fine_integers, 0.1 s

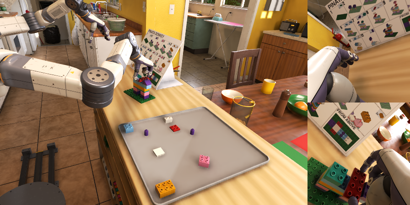R 661 -283 108, 0 0 -100, 100 -9 0, 35, tips 15 13 113, 15 81 115, 6 45 64, -10 42 57, -22 41 52. L 624 32 248, 0 0 -100, -100 0 0, 96, tips 15 12 123, 21 -106 124, 4 -106 125, -13 -107 122, -28 -104 102. Camera 29 -944 495, 64 59 -50, 69 -72 4
66075,-28318,10830,23189,21185,12,3480,1508,1311,11348,1497,8096,11494,624,4486,6404,-1044,4213,5720,-2168,4099,5201,62424,3186,24780,22228,-22194,-4,9600,1510,1198,12309,2107,-10567,12423,400,-10621,12529,-1251,-10687,12155,-2812,-10440,10220

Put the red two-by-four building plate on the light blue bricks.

66002,-28382,10730,23223,21404,350,1944,1525,1620,11319,1602,7715,11402,626,4493,6404,-1062,4234,5689,-2114,4059,5209,62425,3194,24777,22225,-22197,-6,9600,1510,1198,12309,2107,-10567,12423,400,-10621,12529,-1251,-10687,12155,-2812,-10440,10220
